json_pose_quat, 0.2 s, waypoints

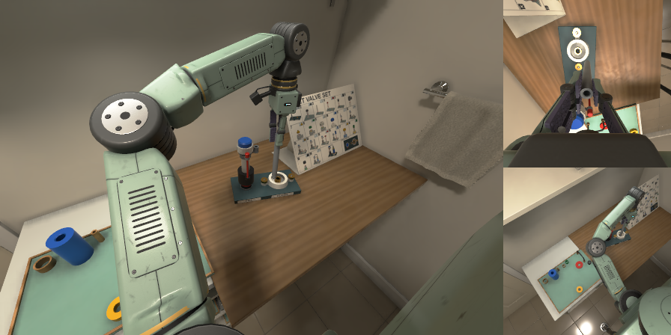R 612 -373 1037, -1 1 -100, -94 35 1, 16. Base. Camera 228 -44 1342, 65 -40 -64, -52 -85 0
{"arm": {"position": [0.612, -0.373, 1.037], "rotation": [0.000, -0.571, 0.821, 0.006], "gripper": 0.016}, "base": [0.000, 0.000, 0.000]}

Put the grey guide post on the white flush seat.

{"arm": {"position": [0.627, -0.406, 1.022], "rotation": [0.002, -0.574, 0.819, 0.001], "gripper": 0.012}}
